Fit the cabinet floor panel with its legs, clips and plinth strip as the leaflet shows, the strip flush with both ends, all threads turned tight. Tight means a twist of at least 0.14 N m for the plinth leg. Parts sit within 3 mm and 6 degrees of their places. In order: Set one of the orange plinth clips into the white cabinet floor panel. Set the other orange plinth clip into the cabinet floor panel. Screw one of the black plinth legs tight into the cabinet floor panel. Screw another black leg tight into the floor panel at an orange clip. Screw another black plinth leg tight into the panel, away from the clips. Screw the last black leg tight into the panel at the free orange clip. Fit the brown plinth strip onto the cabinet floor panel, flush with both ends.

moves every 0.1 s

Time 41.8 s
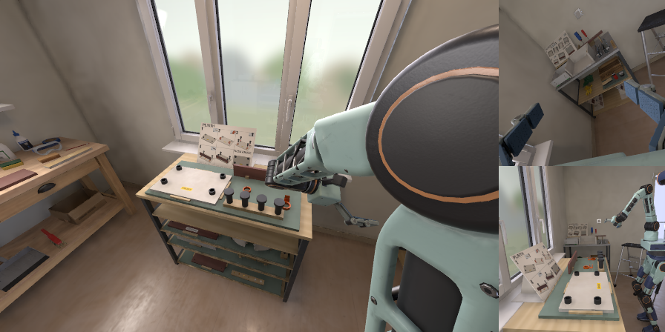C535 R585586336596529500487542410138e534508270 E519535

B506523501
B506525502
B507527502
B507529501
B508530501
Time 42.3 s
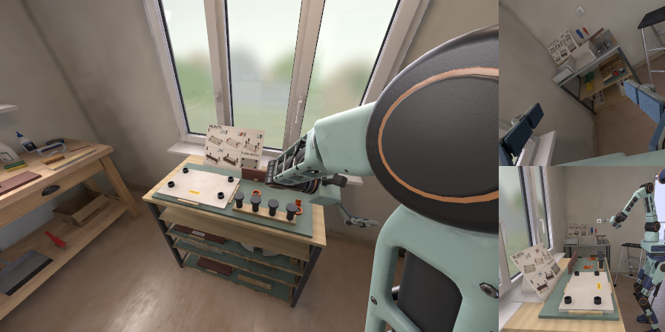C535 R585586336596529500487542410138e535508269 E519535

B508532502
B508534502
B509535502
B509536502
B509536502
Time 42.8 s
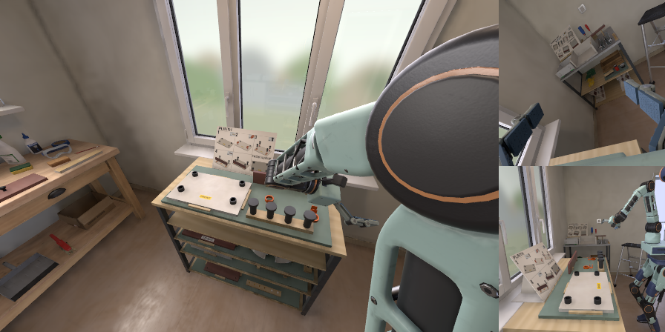C535 R585586336596529500487542410138e535508269 E519535

B509537502
B510538502
B510539502
B510539502
B510540502
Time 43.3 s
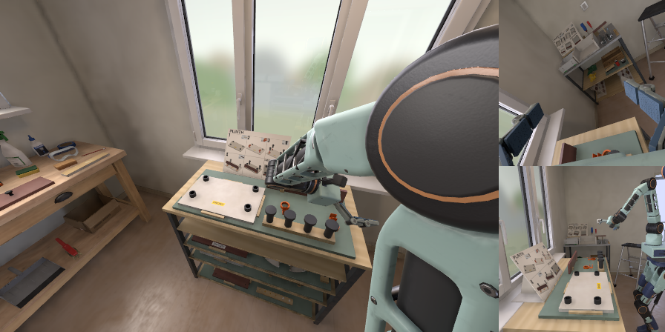C535 R585586336596529500487542410138e535508269 E519535

B510539503
B510539503
B510539502
B510540502
B510539502
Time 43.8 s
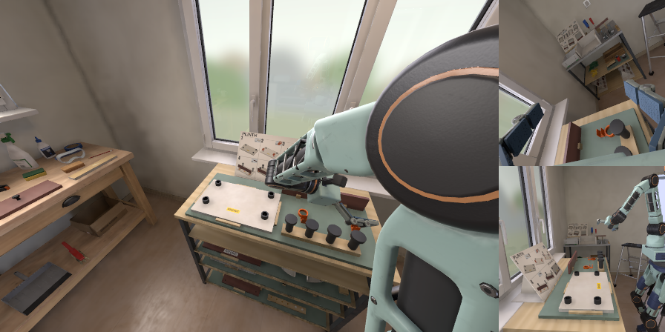C535 R585586336596529500487542410138e535508269 E519535

B510538502
B509537502
B509536502
B509534502
B509534502
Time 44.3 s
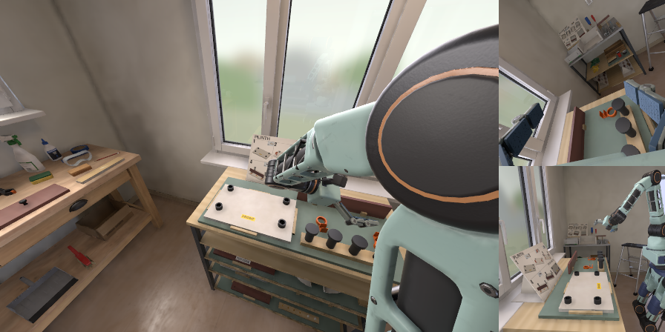C535 R585586336596529500487542410138e535508269 E519535

B508532502
B508531502
B507529501
B507528501
B507526502
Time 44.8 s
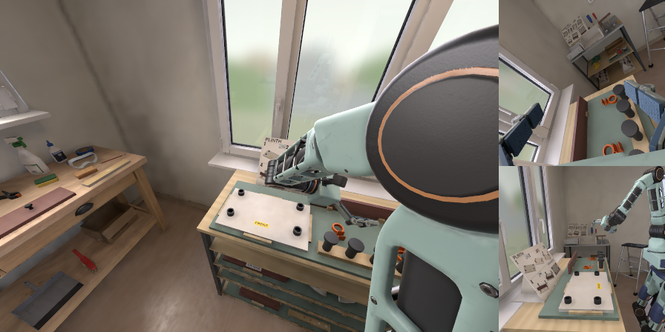C535 R585586336596529500487542410138e535508270 E519535

B506524502
B505522501
B505520501
B505518501
B504516501
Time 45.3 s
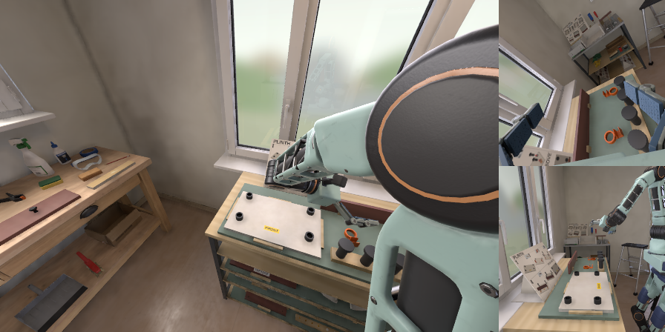C535 R585586336596529500487542410138e534508270 E519535

B503513501
B503511500
B502509500
B502506500
B501504501
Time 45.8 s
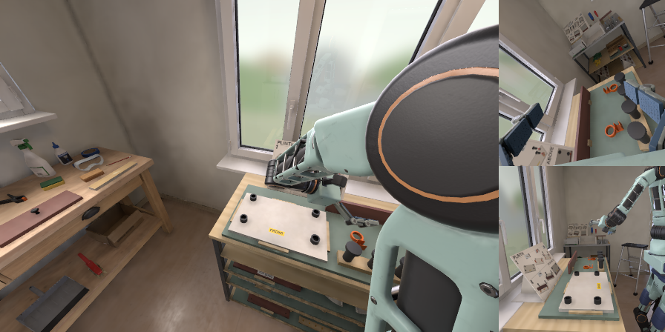C535 R585586336596529500487542410138e534508270 E519535

hold
hold
hold
hold
hold
E498501
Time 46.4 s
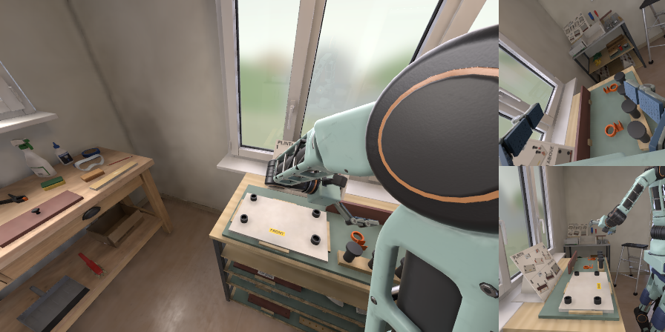C535 R585586336596529500487542410138e533508270 E519535

E481509
E452523
E420538
E398549
E392551
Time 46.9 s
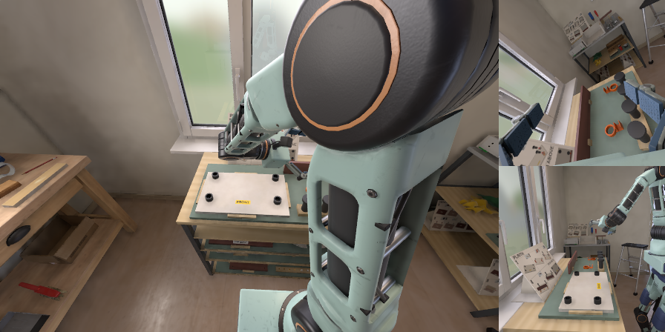C544 R543583360590529533519542411138e517505281 E499545

E407544
E437529
hold
hold
hold
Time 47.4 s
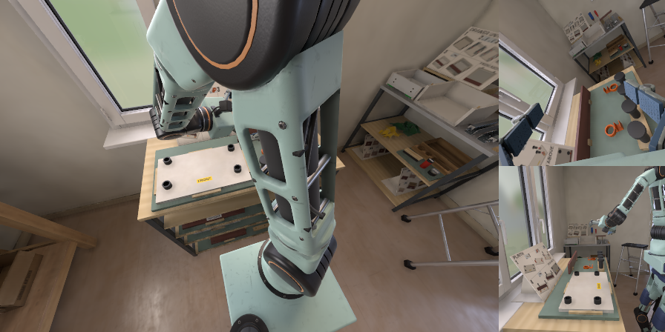C552 R506580369577529556542542420138e502502285 E483552

hold
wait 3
R501501500500501501500
R503502501502503502500
R506504502504505505500
R508507502506509508500
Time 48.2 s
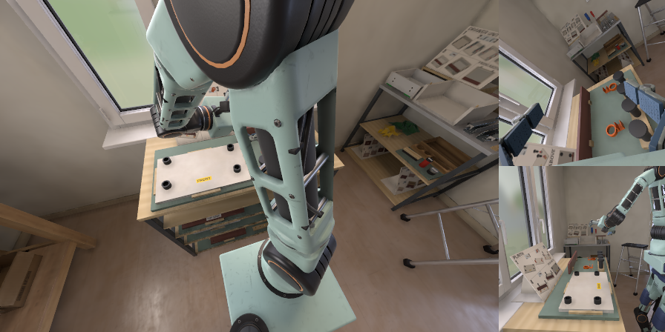C552 R507581369578531554537546420138e501502286 E483552

R512510502508513511500
R515513504510516514500
R517515504512519516500e502503514
R519517504515523517500e503504518
R520520505518526518500e503505519
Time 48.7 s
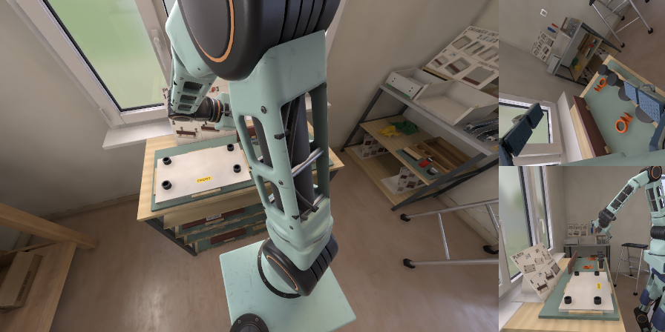C552 R515589371583543534495568427138e501504293 E483552

R520521506520529519500e504506520
R522522506523534519500e506507521
R522524507524537518500e507508523
R522525509525539517500e510508524
R522524511527543516500e514508524
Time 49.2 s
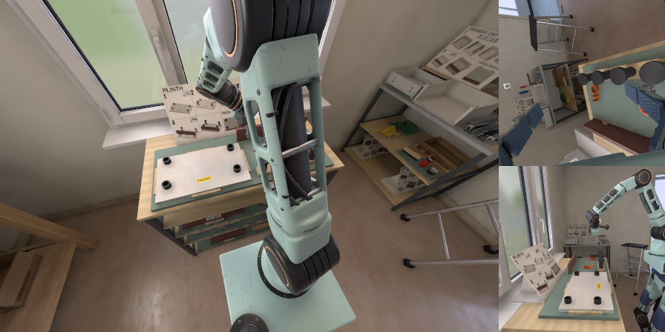C552 R527601375577564503437576485138e504509306 E483552

R523524512528546515500e517509524
R523523514528548513500e519510523
R524522517527549511500e522510523
R526521520526550509500e525511522
R527519521525551508500e526511520
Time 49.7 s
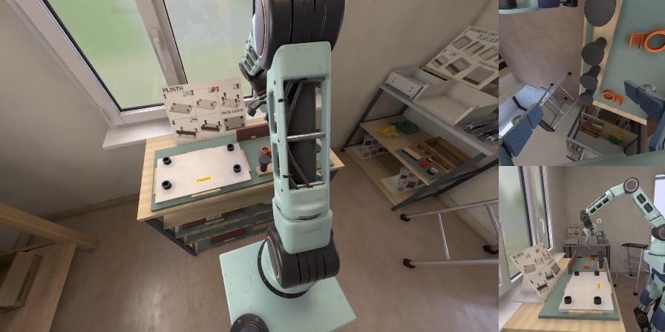C552 R541614384550584481454544577138e515515319 E483552

R529517522523551507500e528511517
R530514522521549506500e529510514
R532512522519548506500e529510511
R533509521517546506500e529510509
R533507520515543505500e528509507
